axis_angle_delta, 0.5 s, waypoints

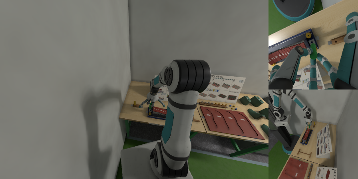R 495 -108 943, 1 0 -100, 99 -16 0, 16, tips 0 -16 146, 112 -36 129, 9 14 147, -9 12 146, -112 -37 129. Base. Camera 22 167 1634, 70 -16 -69, -23 -97 0

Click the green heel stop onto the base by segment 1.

position: -0.4 -0.5 -0.4; rotation: -0.41 0.91 -0.05 0.3; gripper: 0.1; thumb: 0.0 2.0 -1.2; index: 0.0 0.0 0.0; middle: -1.0 -1.8 -1.2; ring: 1.0 -1.4 -1.0; little: 0.0 0.0 0.0
base: 0.0 0.0 0.0
